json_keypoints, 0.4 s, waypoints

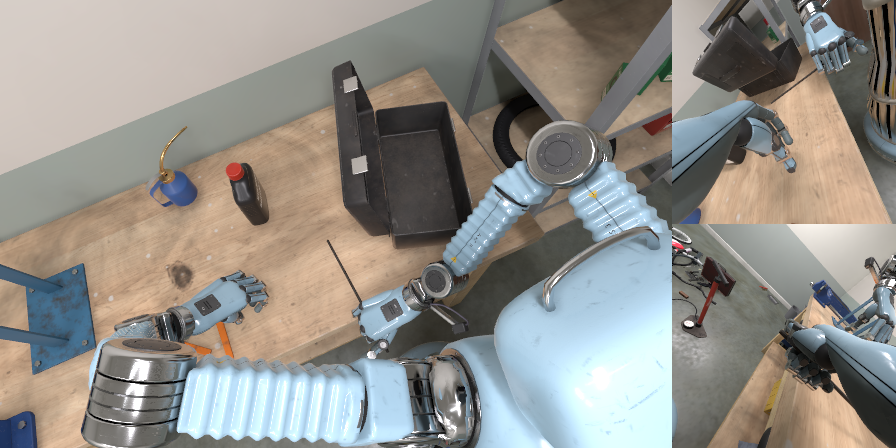R 179 223 902, 7 -4 -100, -37 93 -7, 0, tips 56 137 64, 24 75 64, 6 74 66, -12 71 63, -30 73 73. L 228 501 984, -8 10 -99, -64 76 13, 28, tips 16 -67 127, 25 -111 127, 7 -111 128, -11 -112 122, -28 -115 106. Camera 39 220 1832, 41 8 -91, -5 -99 -11
{"right": {"points": [169.9, 227.8, 1021.8, 182.2, 213.5, 902.8, 174.9, 232.0, 901.5], "thumb": [55.7, 137.0, 64.2], "index": [24.0, 74.7, 63.9], "middle": [5.5, 74.3, 66.2], "ring": [-12.4, 71.2, 62.6], "little": [-30.2, 72.9, 72.9]}, "left": {"points": [237.4, 489.6, 1102.7, 212.2, 519.4, 986.7, 243.2, 482.9, 980.6], "thumb": [16.2, -66.6, 126.6], "index": [25.1, -111.3, 127.0], "middle": [6.5, -111.4, 127.5], "ring": [-11.1, -112.0, 122.4], "little": [-27.8, -115.3, 105.8]}}

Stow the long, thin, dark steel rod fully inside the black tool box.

{"right": {"points": [176.7, 230.1, 1031.5, 189.2, 215.6, 912.6, 181.6, 234.7, 911.2], "thumb": [55.8, 137.0, 64.2], "index": [24.8, 75.0, 62.2], "middle": [5.5, 74.6, 64.5], "ring": [-13.4, 71.2, 60.6], "little": [-30.3, 72.8, 72.7]}, "left": {"points": [237.4, 489.6, 1102.7, 212.2, 519.3, 986.7, 243.1, 483.0, 980.7], "thumb": [16.5, -67.0, 126.9], "index": [25.1, -111.5, 127.0], "middle": [6.5, -111.6, 127.6], "ring": [-11.1, -112.2, 122.5], "little": [-27.8, -115.3, 105.7]}}
